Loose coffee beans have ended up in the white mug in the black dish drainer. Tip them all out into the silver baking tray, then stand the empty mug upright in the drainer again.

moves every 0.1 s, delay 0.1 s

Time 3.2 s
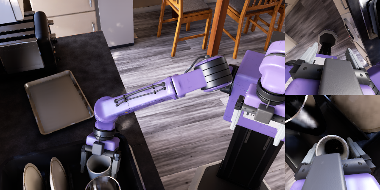C544 R465715372485584448404500528094e551637408 L571648362500600500411500546094e647621384

R500500500500500500460
R500500500500500500460
R500500500500500500460
R500500500500500500490
R500500500500500500490
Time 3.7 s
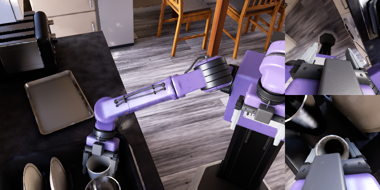C544 R465715371485584448404500528081e551637408 L571648362500600500411500546094e647621384

R500500500500500500490
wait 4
R500493500
R500485500
R500468500
R501453500e511486509
R501438501e512484512
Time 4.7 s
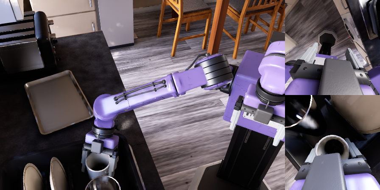C544 R465710371485584448404500528081e552636408 L570648362500600500411500546094e647621384

R501433501e511483514
R501440501e508485513
R500454501
R500471500
hold
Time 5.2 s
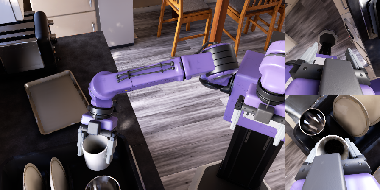C544 R465688372485584448404500528081e556630413 L571648362500600500411500546094e647621384

hold
hold
hold
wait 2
R498498508502501500500
R494498518506501501500
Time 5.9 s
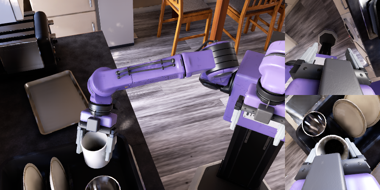C544 R465686371485584448404500528081e556629414 L571648362500600500411500546094e647621384

R486496535511502502500
R479495551516503502500
R474493565520504502500e485503502
R471493572522505502500e482506501
R470492576524505502500e479508501
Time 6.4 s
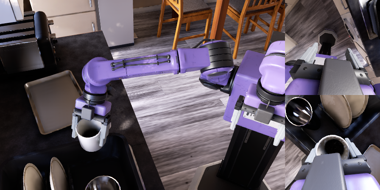C544 R458684388481591464405493531081e553629415 L571648362500600500411500546094e647621384

R469491577525505502500e476508502
R469490578525505502500e474510503
R469490578525505502500
R469494579526505502500
R469498579527505501500
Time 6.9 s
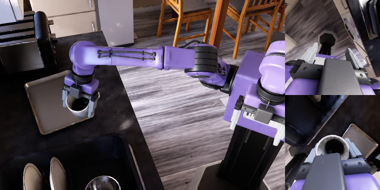C544 R446682417478597496408480533081e543632416 L571648362500600500411500546094e647621384

R469504577527505501500e466522502
R469510576526505501500e464527501
R469517574526504500500e464532500
R470522573525503500500e464535502
R470526572526503500500
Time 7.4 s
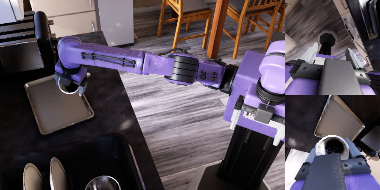C544 R434685446478593530410469529081e530640417 L571648362500600500411500546094e647621384

R470528570525502500500
R470529568526502500500
R471530566527501499500
R472531561527501499500
R474532555527500499500e471555514
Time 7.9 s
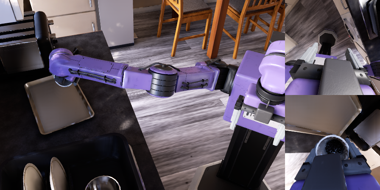C544 R422697473480578560410461520081e516656421 L571648362500600500411500546094e647621384

R477531548527500499500e476558514
R479529541528499499500
R482524534528499499500
R485518527528499499500
R489510520527499499500
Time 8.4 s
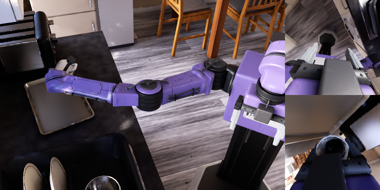C544 R413708490481551584409458505081e506677427 L571648362500600500411500546094e647620384

R491503513527500499500
R494498506526500499500
R497494500525500499500
R499494497522499499500
R500493495520499499500
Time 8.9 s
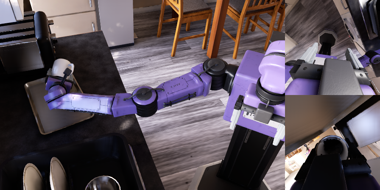C544 R410709494482520596409460491081e503691433 L571648362500600500411500546094e647620384

R500493495517500500500
R500492495514500500500
R501490496512500500500
R501487496511500499500
R501483496510500499500
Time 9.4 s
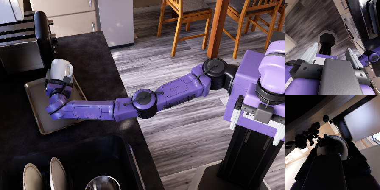C544 R409707492481499598409464482081e503697436 L571648362500600500411500546094e647620384

R501481495510500499500
R501480496510500500500
R501481496510500500500
R500484497508500500500
R500487497507500500500
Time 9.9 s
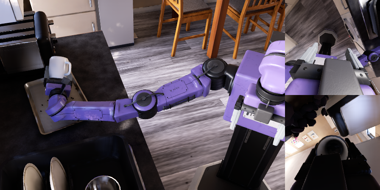C544 R409700491481487597408467478081e503698436 L571648362500600500411500546094e647620384

R501491499
hold
R501497500
hold
hold
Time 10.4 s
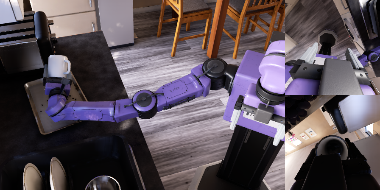C544 R409698490481482597408468476081e503699436 L571648362500600500411500546094e647620384

hold
hold
R501498500
hold
R501497500
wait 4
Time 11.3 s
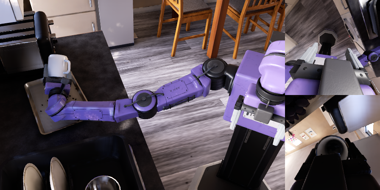C544 R409697490481482597408468476081e503699436 L571648362500600500411500546094e647620384

R501504501498500500500
R501510502494500500500
R502521505488500500500
R502529507483500501500
R501528508478500501500e500494495
R501522508476500501500
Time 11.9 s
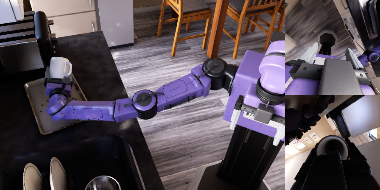C544 R410704492481494598408465481081e504698436 L571648362500600500411500546094e647620384

R501514508474500501500
R502509506474500501500
R504506502474500502500
R506503497474500502500
R509498490474500502500
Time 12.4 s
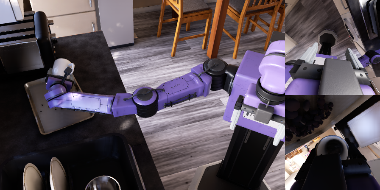C544 R410710494481528594409459494081e504691432 L571648362500600500411500546094e647621384

R512492484474500501500
R515483477474500501500
R517477471474500501500
R520471464474500501500
R523468458475500501500e520449485
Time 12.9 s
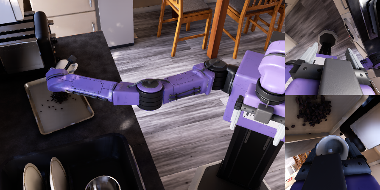C544 R415706487480559578410458509081e507675426 L571648362500600500411500546094e647621384

R526466450474500501500e527450484
R528466444475500501500
R530466439475499501500
R531467436475499501500
R531468433476498500500
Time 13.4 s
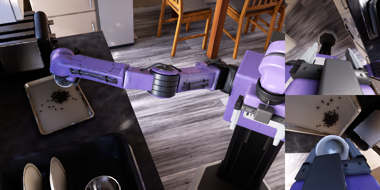C544 R425693467479582553410462523081e517655419 L571648362500600500411500546094e647621384

R531469432476497500500e535462494
R531472430476497500500
R532476428476497500500
R532482426476496499500
R533487424475495499500e534477497
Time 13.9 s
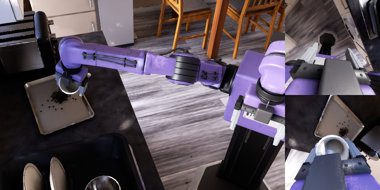C544 R436683440477594523410470531081e531640417 L571648362500600500411500546094e647621384

R533494424475495499500
R533500423475495499500
R532504423475495498500
R532506423476495498500e528490497
R532507423476495497500e525493496
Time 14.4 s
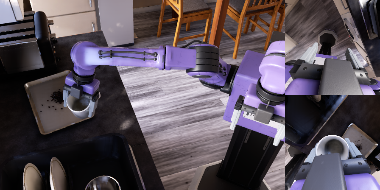C544 R449682411477597489407482533081e544632416 L571648362500600500411500546094e647621384

R533507423476495497500
R533508423476495497500
R532511426477496497500
R527524436480496497500e513503493
R522539450484497498500e507508489
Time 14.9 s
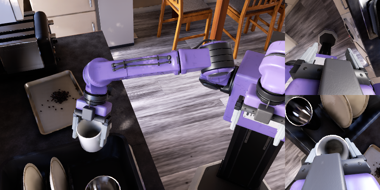C544 R461686382482589458405495530081e553629415 L571648362500600500411500546094e647621384

R514555468490498498500e500514485
R507564484e494517484
R503561494e490518485
R501553499
R501537501
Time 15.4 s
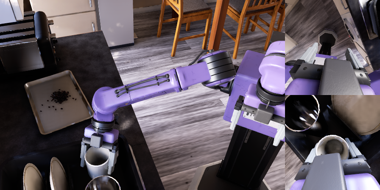C544 R465706371485584448404500528081e554634410 L571648362500600500411500546094e647621384

R501525501
hold
hold
hold
R501500500
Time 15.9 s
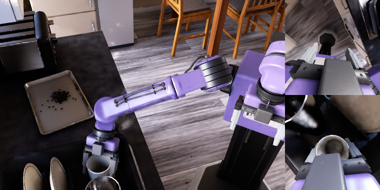C544 R465715371485584448404500528081e551637408 L571648362500600500411500546094e647620384

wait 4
R501500500
hold
hold
R501501500500500500514
hold
hold
hold
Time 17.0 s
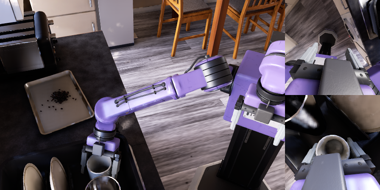C544 R465715371484584448404500529094e551637408 L571648362500600500411500546094e647620384

R500498501
R500493503
R501484506
R503472509
R504460512501500500500e513486510
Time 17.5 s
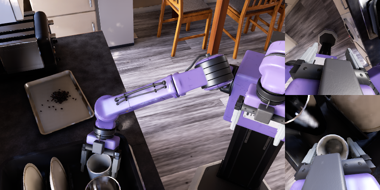C544 R465712372484584448404500529094e552636408 L571648362500600500411500546094e647620384

R505449515503500499500e515484511
R505442515507500498500e513485511
R504438514512500496500e509487511
R504438512515500495500e503489511
R503439511516500495500e496491512
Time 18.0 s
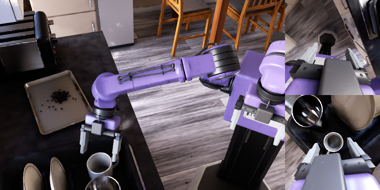C544 R467692377487588454404500528094e557630412 L571648362500600500411500546094e647621384

R502446509515500496500
R501458506512500497500
R500471504
R500484502504501499500
hold
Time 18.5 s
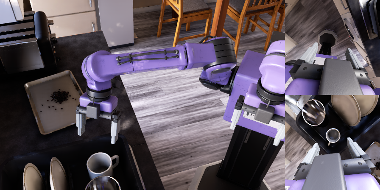C544 R468674380491595470404500528094e555628416 L571648362500600500411500546094e647621384

hold
hold
hold
hold
hold
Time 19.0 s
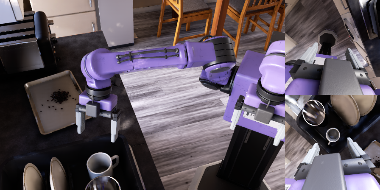C544 R468673380491595471404500529094e554627417 L571648362500600500411500546094e647621384

hold
hold
hold
hold
hold
